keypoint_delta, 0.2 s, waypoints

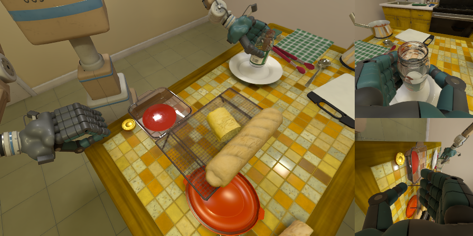R -280 444 274, 71 51 48, 42 -86 29, 34, tips 0 -32 180, 43 28 184, 14 28 184, -14 28 184, -43 28 184. L 378 452 716, 79 44 -42, -47 -1 -88, 67, tips 0 48 180, 43 -45 184, 14 -45 184, -14 -45 184, -43 -45 184. Camera 588, -3 81 58, 100 4 0

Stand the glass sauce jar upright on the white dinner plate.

R500500500502496501498504498t500500500i500501500m500500500r500500500l500500500 L501521504509500515494499490t500481497i500509499m500509499r500509499l500509499
